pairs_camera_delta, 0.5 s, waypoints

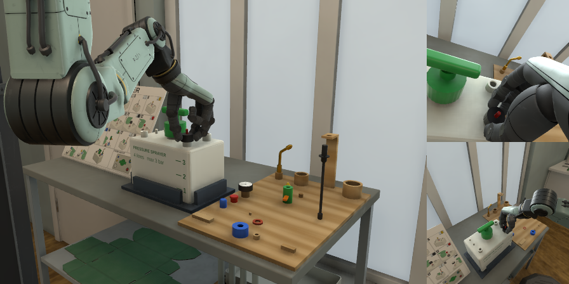R -63 -22 915, -8 92 38, 86 -12 49, 23, tips 19 33 149, 31 75 150, 8 76 150, -13 50 70. Base. Camera 385, -1 -97 -24

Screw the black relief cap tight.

position x=-2 y=+0 z=+0 rotation rx=+0.2 ry=+40.8 rz=+10.5 grip=-15 thumb thumb_x=+3 thumb_y=+17 thumb_z=-4 index index_x=-2 index_y=-8 index_z=-3 middle middle_x=+0 middle_y=-7 middle_z=-3 ring ring_x=+0 ring_y=+1 ring_z=-2 | base forward=+0 left=+0 turn_left=+0.0
